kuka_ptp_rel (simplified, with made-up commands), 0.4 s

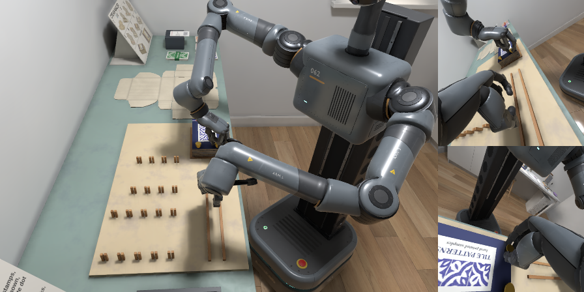R joints 78 93 -90 126 132 -66 -93, 373 -238 72, -1 -1 -100, -58 81 0, 12, tips 16 33 123, 25 62 124, 6 61 123, -13 41 58. L joints 60 32 -52 87 97 -78 -53, 538 -36 78, -2 0 -100, 36 93 -1, 12, tips 17 -26 107, 26 -67 109, 6 -44 74, -13 -40 67. Torso joints 557. Base. Camera 924 459 814, -48 -59 -65, -80 60 3

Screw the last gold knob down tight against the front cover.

R: PTP_REL {A1 -4.85, A2 14.71, A3 -1.35, A4 13.14, A5 -10.05, A6 26.67, A7 34.76}
R: GRIP(0.0)
R: SET_thumb({thumb_x -1.3, thumb_y -5.7, thumb_z 1.3})
R: SET_index({index_x -0.1, index_y 2.7, index_z 0.6})
R: SET_middle({middle_x 0.0, middle_y 1.5, middle_z 0.2})
L: PTP_REL {A1 0.08, A2 -0.16, A3 -0.03, A4 -0.35, A5 0.03, A6 -0.04, A7 -0.14}
